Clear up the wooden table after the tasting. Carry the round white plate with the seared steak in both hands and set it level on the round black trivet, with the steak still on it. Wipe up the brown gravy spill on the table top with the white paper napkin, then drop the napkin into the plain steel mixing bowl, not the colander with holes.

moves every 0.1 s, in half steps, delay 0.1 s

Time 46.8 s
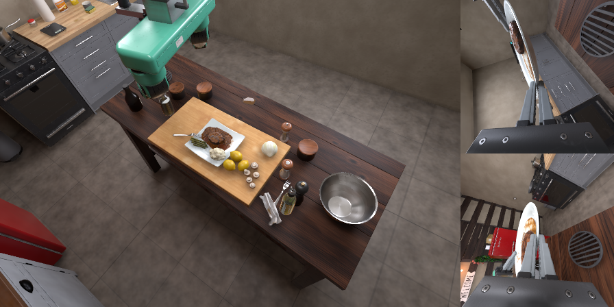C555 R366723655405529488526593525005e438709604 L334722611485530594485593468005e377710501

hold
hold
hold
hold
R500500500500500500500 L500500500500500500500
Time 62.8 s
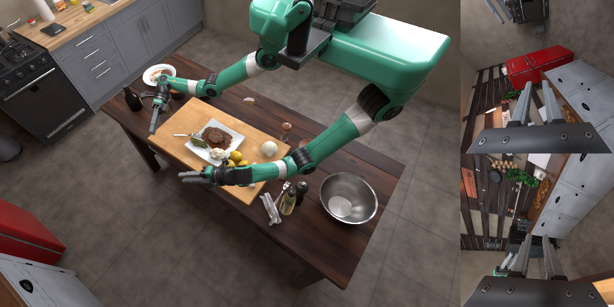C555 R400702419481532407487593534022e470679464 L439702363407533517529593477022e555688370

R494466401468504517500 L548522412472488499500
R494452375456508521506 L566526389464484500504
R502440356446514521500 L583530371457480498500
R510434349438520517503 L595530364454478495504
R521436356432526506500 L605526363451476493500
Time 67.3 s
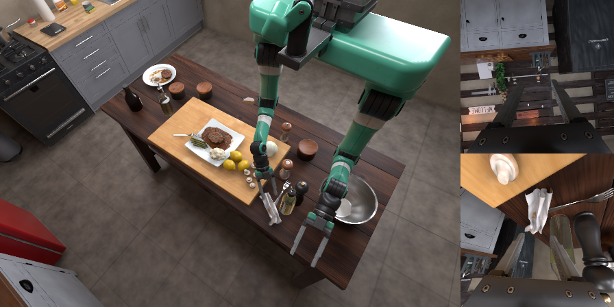C555 R531779373521574437595500532054e532705466 L543707289451534420585500448059e603707387

R509566470512500504500
R509566470512500504500
R508558474510500505500
R506548479510500503500
R505540484507500502500
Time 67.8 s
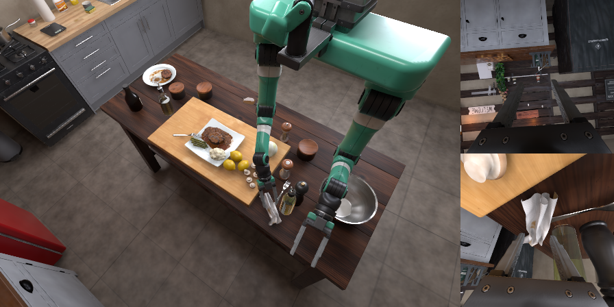C555 R533791368519579442595500532054e528707454 L543707289451534420585500448059e603707387

R504534486507500502500
R504530488505500503460
R504520492505500503490
R501510497503500501490
R500504500500500500490
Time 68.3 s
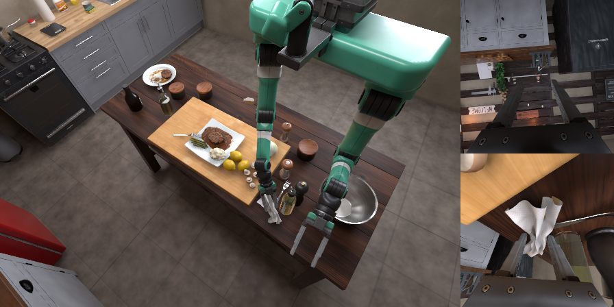C555 R534797365518582445595500532044e527707445 L543707289451534420585500448059e603707387

R500502500500500500490
R500500500500500500490
R500500500500500500490
R500500500500500500490
R500500500500500500490
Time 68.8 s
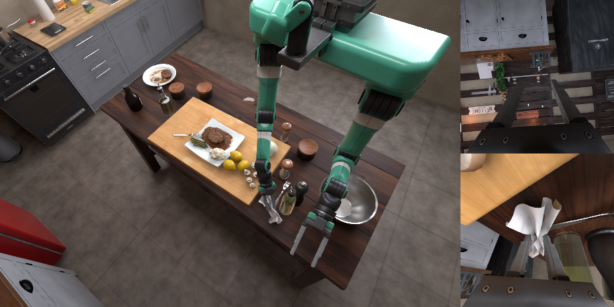C555 R534797365518582445595500532024e527707445 L543707289451534420585500448059e603707387

R500500500500500500490
R500500500500500500490
R500500500500500500493
R500500500500500500493
R500500500500500500493
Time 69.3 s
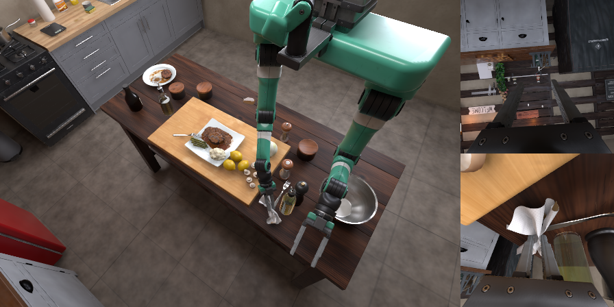C555 R534797365518582445595500532014e527707445 L543707289451534420585500448059e603707387

hold
R500500500500500500495
hold
hold
R500496500
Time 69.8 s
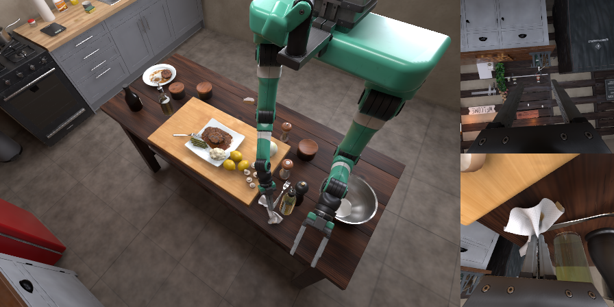C555 R534797365518582445595500532002e527707445 L543707289451534420585500448059e603707387

R497472505496500499500
R495442510490502497500
R480414517488508496500
R463400521485516494500
R427400527487534494500
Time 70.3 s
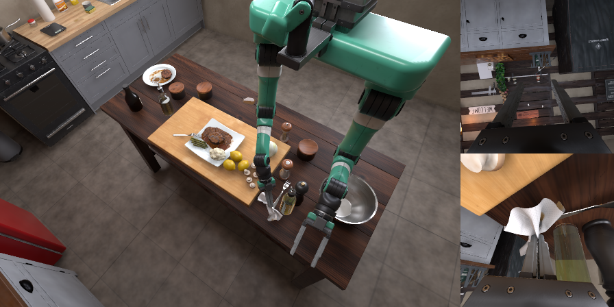C555 R532788367518579442595500530002e528707452 L543707289451534420585500448059e603707387

R393408534491552492500
R365416544494568494500
R352422555496578495500
R352424567496582495500
R359424577494582496500
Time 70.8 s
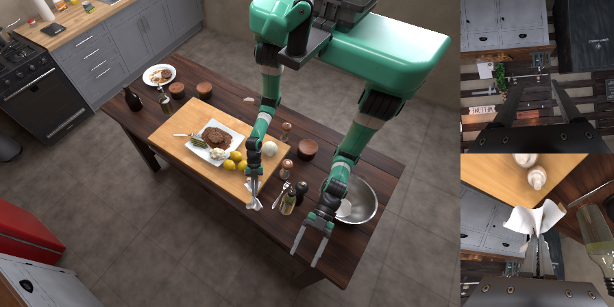C555 R510770375497575434600496492002e534705467 L543707289451534420585500447059e603707387

R377430580495576497500
R397438575496568499500
R422450562496554499500
R443462549496540499500
R467478532498526501500
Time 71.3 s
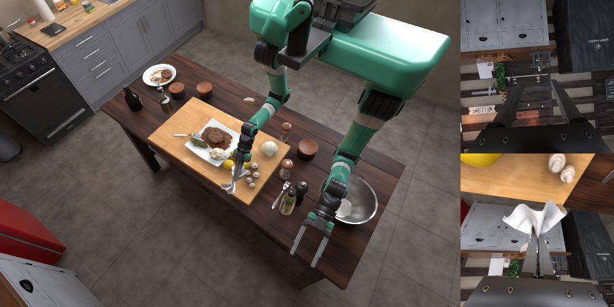C555 R488757389469574440585493448002e545702472 L543707289451534420585500448059e603707387

R482488517
hold
hold
hold
hold
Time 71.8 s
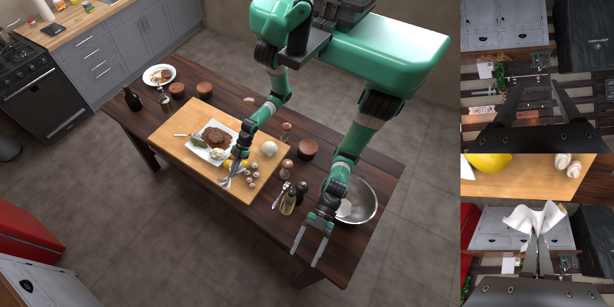C555 R485755392464573442581493441002e547701473 L543707289451534420585500448059e603707387

B499498495
B497495486
B495491476
B493488467
R498500501 B491484458
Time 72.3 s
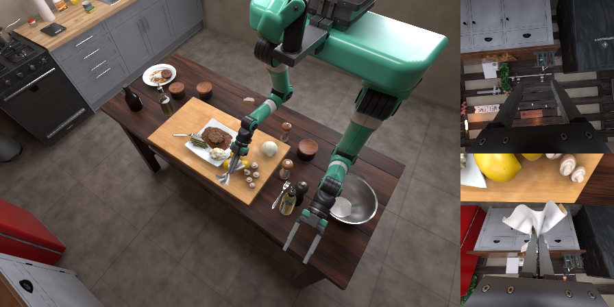C555 R483755399461573444578493437002e548701476 L536707293447534422583500444059e601707387

B489481449
B487479441
B485477435
B484475429
B483473424
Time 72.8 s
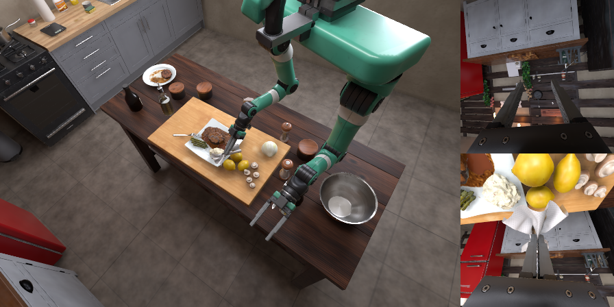C555 R477755429451573453563493422002e557701489 L507707314432534435569500428059e592707392

B482472421
B481471419
B481471418
B481471418
B482471420
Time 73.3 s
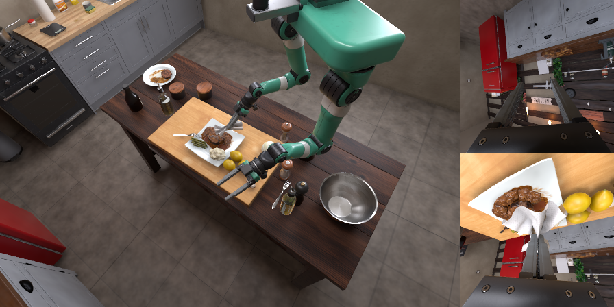C555 R481755472439573470537493407002e574701506 L476707353416534458545500411059e580707403

B483472422
B483474426
B484476431
B486478437
B488480444
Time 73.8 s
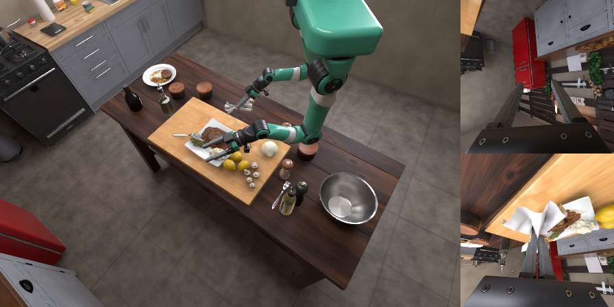C555 R496755509433573488510493401002e595701516 L458707397408534483518500402059e571707416

B490482452
B492485461
B494489470
B495493480
B497497490
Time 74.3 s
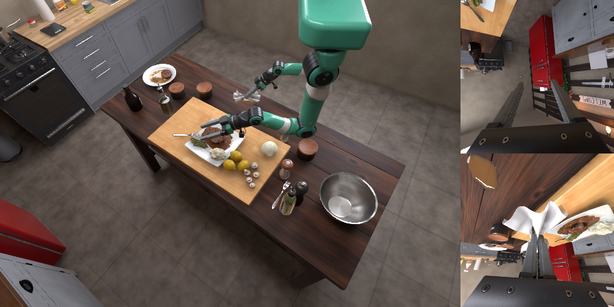C555 R508755528432573498495493400002e608701520 L453707422406534497503500400059e568707425

hold
hold
hold
hold
R506518518500508498500
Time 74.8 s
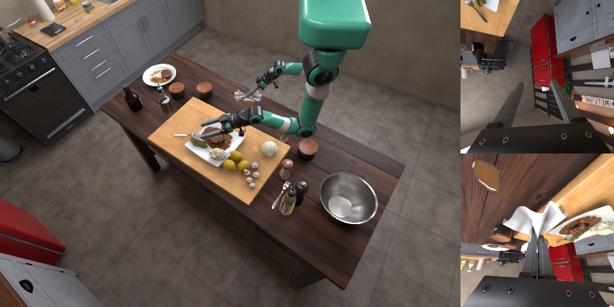C555 R509755528432573499494493400002e610701520 L453707423406534498502500400059e568707426

R511540538501518496500
R519566564501530494500
R525586582502538490500
R529600598505544489500
R532606605505548489500
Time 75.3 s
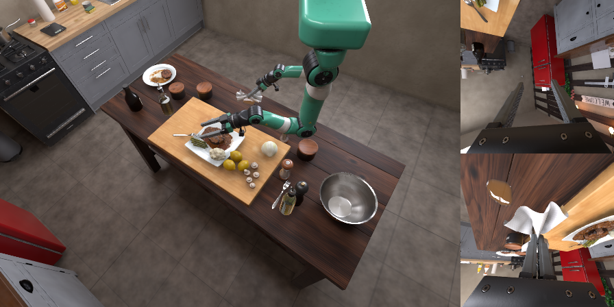C555 R511766538435576510478494403002e608702518 L453707424406534498502500400059e568707426

R534608605505550489500
R533604599505548489500
R529594583504540491500
R523584564502530492500
R515576541501520494500
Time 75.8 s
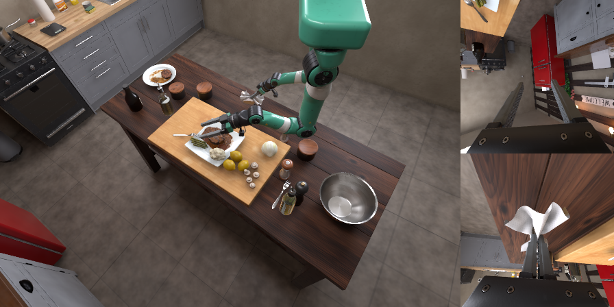C555 R517787557447579530449499414002e598705517 L453707424406534498502500400059e568707426

R507568520
R493554496
R483536477
R482520475
R485512484
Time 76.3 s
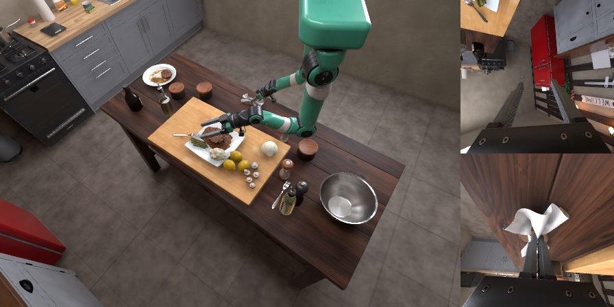C555 R517798559450580534444500417002e589707521 L453707424406534498502500400059e568707426

R500506506
R512504528
R522502545
R526502552
R521502547
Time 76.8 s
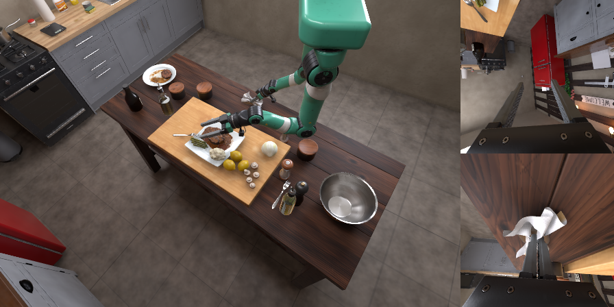C555 R518799562450580533444499417002e587707522 L453707423406534498502500400059e568707426

R513502532
R494502507
R480502483
R467502465
R461502457500500502500
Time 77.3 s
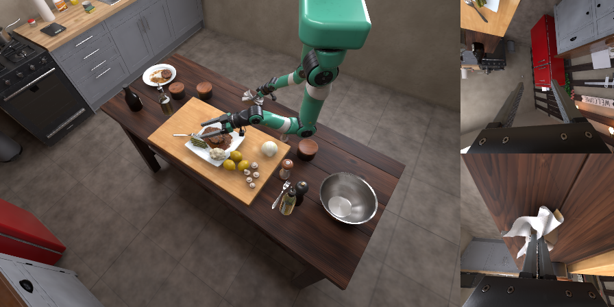C555 R518799565450580534444500417002e586707522 L453707424406534498502500400059e568707426

R466502465
R476502480
R493502504
R510502527
R520502544
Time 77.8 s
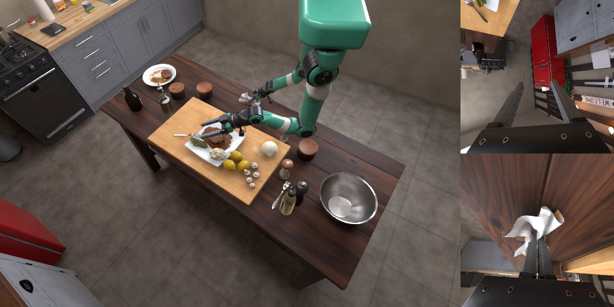C555 R513799561450580534444500417002e584707523 L453707423406534498502500400059e568707426

R526502554
R521500547502502500500
R513500532
R496502507
R479502485
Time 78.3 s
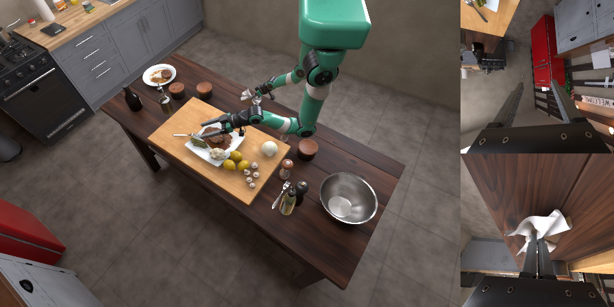C555 R516799568449579534444499417002e583707523 L453707424406534498502500400059e568707426

R467502467
R461502459
R466502465
R475502477
R493500502
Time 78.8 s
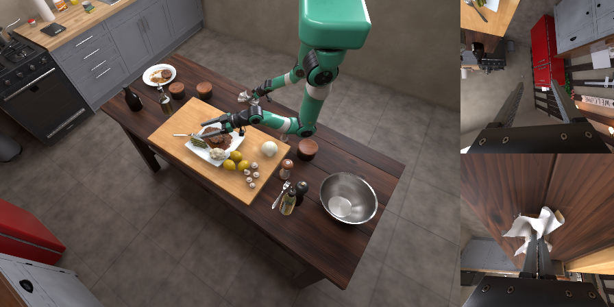C555 R510799563450579535443500418002e581707524 L453707424406534498502500400059e568707426

R508502527
R520502544
R526502552
R523500547502500500500
R514500534
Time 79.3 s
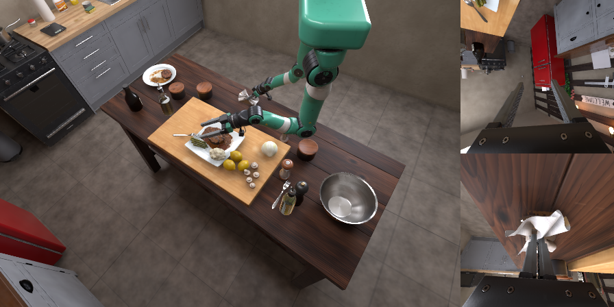C555 R512799568449579534444499417002e580707525 L453707423406534498502500400059e568707426

R496502509
R479502485
R467502465
R461502457
R464500462
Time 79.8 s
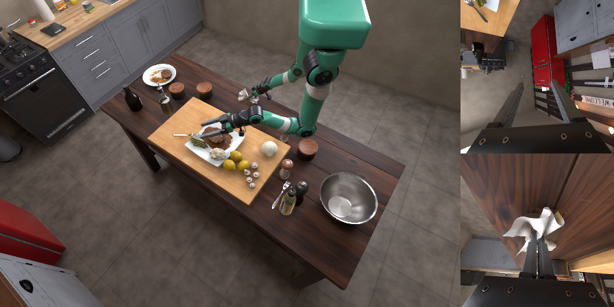C555 R510799568449579535444500417002e579707526 L453707424406534498502500400059e568707426

R473500477
R491502502
R508502527
R520500544
R526500554
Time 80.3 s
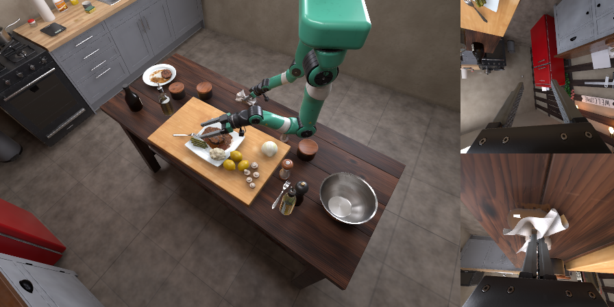C555 R506799567448579534444499417002e577707527 L453707423406534498502500400059e568707426

R521500547
R515500539502502500500
hold
hold
hold
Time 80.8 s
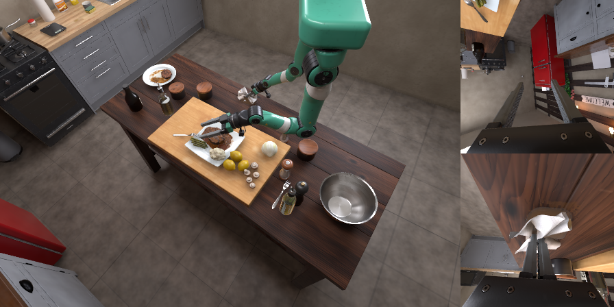C555 R510799574448578535444500417002e576707528 L453707424406534498502500400059e568707426

hold
hold
R489502487
R476502473
R465502460
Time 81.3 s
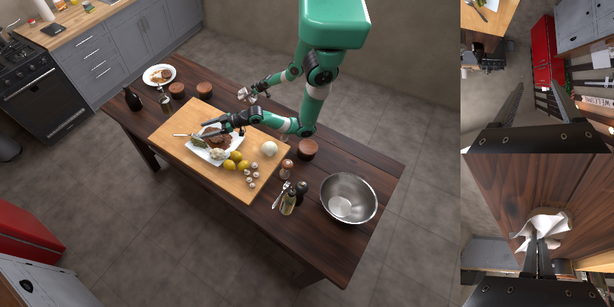C555 R509799574449578535443500418002e576707528 L453707424406534498502500400059e568707426

R460502455
R464502462
R471500474
R489500501
R508502525
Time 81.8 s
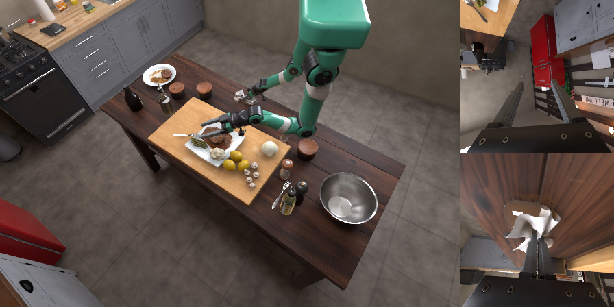C555 R503799567449578535443500418002e573707528 L453707424406534498502500400059e568707426

R520502544
R526500552502500500500
R523500547
R516500535
R500500508
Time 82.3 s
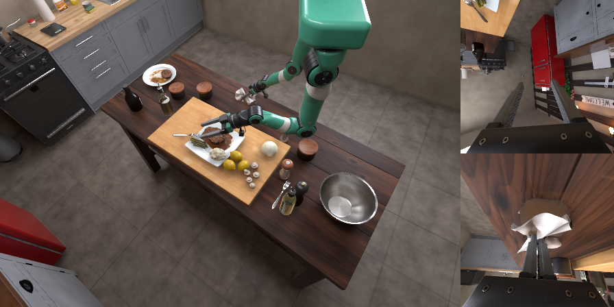C555 R506799574448578535444499417002e573706530 L453707424406534498502500400059e568707426

R484500482
R472502462
R468502453
R473500458
R485500469
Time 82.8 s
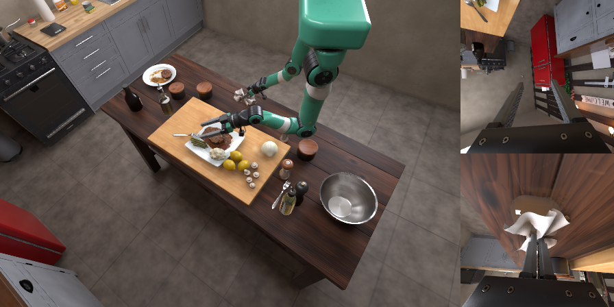C555 R502799570448578536444501417002e572706529 L453707424406534498502500400059e568707426

R503500495
R520502519
R533502535
R539500543
R538500536
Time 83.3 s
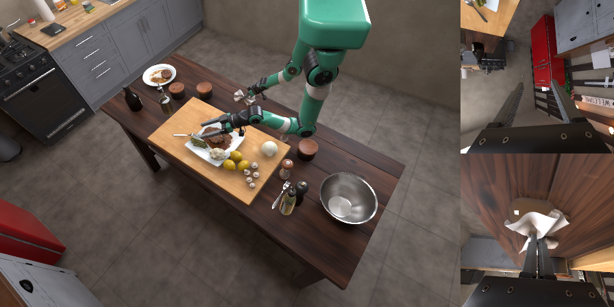C555 R504799571448578535444500417002e573706529 L453707424406534498502500400059e568707426

R529500526
R511500499
R494502476
R482502456
R476502449
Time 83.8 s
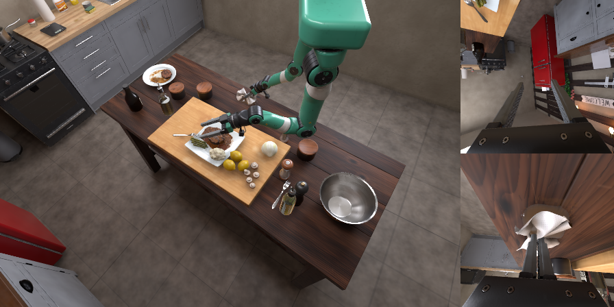C555 R507799572448578536444500417002e575707528 L453707424406534498502500400059e568707426

R479500453
R488500466
R504500491
R521502515
R534502535498500500500
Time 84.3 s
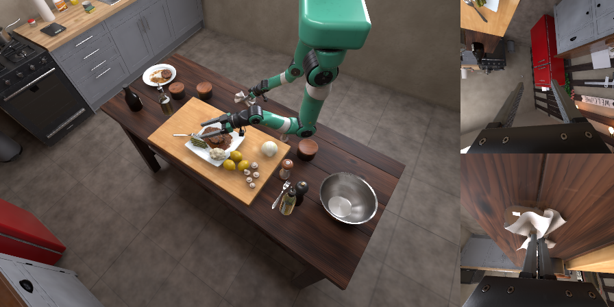C555 R505799566448578536444500417002e576707527 L453707424406534498502500400059e568707426

R539500543
R538500538
R529502526
R512502501
R494502476
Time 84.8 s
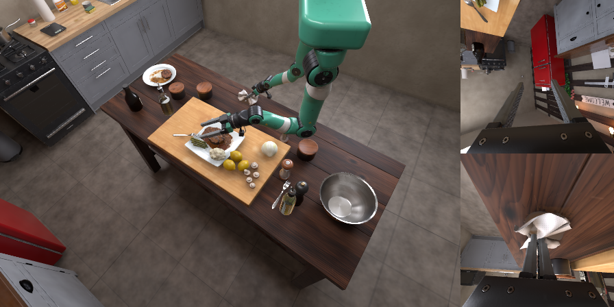C555 R511799572448578535444499417002e578707527 L453707424406534498502500400059e568707426

R482502456
R476502447
R479502452
R486502464
R503500488
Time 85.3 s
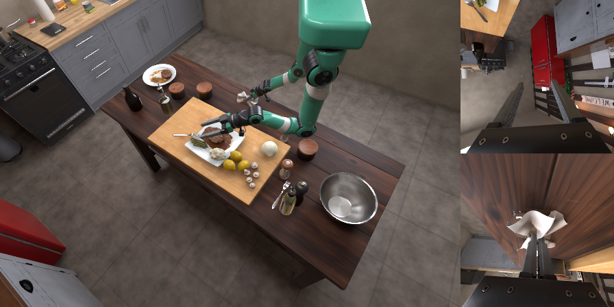C555 R508799565449578535443500417002e579707526 L453707424406534498502500400059e568707426

R519502513
R534502531498500500500
R539502541
R538500538
R530500528
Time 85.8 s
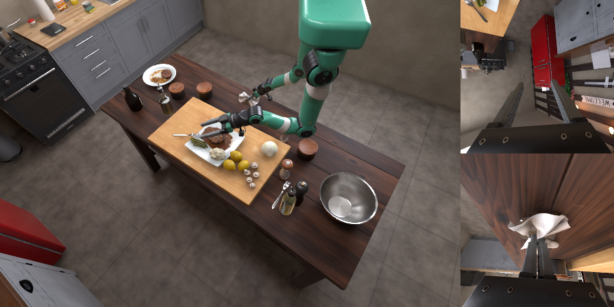C555 R512799568448578534444499417002e581707525 L453707424406534498502500400059e568707426

R514502503
R495502478
R482502458
R476502447
R478502449
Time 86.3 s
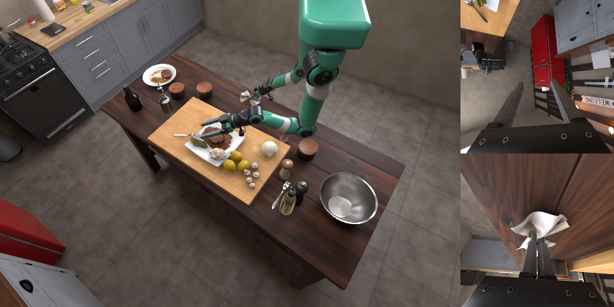C555 R513799566449579535444500417002e582707524 L453707424406534498502500400059e568707426

R485502461
R503500488
R518502511
R520502517
R515500514
